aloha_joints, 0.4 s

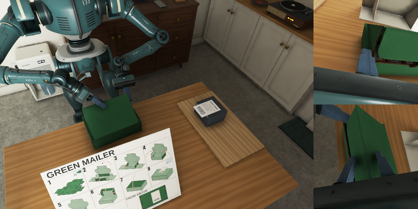R joints 68 41 -83 106 68 -42 -33, 498 -23 956, 35 63 -70, 89 1 46, 45. L joints 41 42 -84 120 -22 -73 88, 475 117 906, 92 -8 -40, -9 -100 0, 0. Torso joints 435. Base. Camera 1191 -116 1688, -59 32 -74, 45 89 4
[0.720, 0.737, -1.465, 2.102, -0.379, -1.269, 1.541, 0.00, 1.184, 0.708, -1.445, 1.850, 1.179, -0.730, -0.585, 0.41, 0.435, 0.000, 0.000, 0.000]

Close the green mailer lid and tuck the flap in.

[0.720, 0.735, -1.466, 2.092, -0.366, -1.268, 1.539, 0.00, 1.116, 0.726, -1.477, 1.892, 0.940, -0.641, -0.495, 0.40, 0.435, 0.000, 0.000, 0.000]
